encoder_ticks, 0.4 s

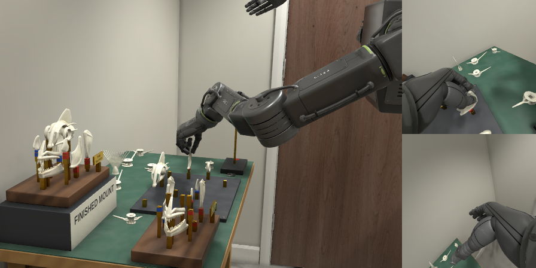R joints 43 132 -26 128 91 -37 119, 427 -405 497, 72 46 -53, 47 -88 -12, 81, tips 13 -10 103, 18 89 104, 3 90 105, -11 90 102, -24 88 86. L joints 56 3 -75 75 24 -63 80, 565 -130 81, 0 -32 -95, -100 0 0, 1, tips 12 -32 105, 20 -47 105, 5 -46 106, -8 -34 52, -18 -33 47. Torso joints 766. Base. Camera 306 1133 424, 17 -96 -22, -98 -19 3
2533,3548,1757,3509,3082,1629,3401,81,13,-10,103,18,89,104,3,90,105,-11,90,102,-24,88,86,2687,2086,1193,2907,2320,1328,2957,1,12,-32,105,20,-47,105,5,-46,106,-8,-34,52,-18,-33,47,766,0,0,2048

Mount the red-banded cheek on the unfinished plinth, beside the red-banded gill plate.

2533,3549,1757,3511,3080,1629,3403,81,13,-10,103,18,89,104,3,90,105,-11,90,102,-24,88,86,2707,2240,1224,3127,2379,1242,2958,0,13,-39,103,20,-43,104,5,-42,104,-8,-35,50,-18,-33,45,766,0,0,2048
